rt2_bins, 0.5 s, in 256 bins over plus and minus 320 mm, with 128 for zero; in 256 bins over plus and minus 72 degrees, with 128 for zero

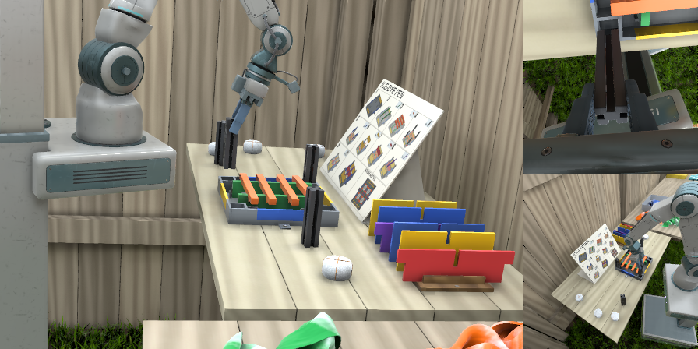R 341 -61 164, -35 13 -93, -36 -93 0, 27. Base. Camera -481 -1554 544, 50 82 -28, 86 -50 8

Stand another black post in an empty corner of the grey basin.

0 127 128 123 128 128 128 215 128 128 128
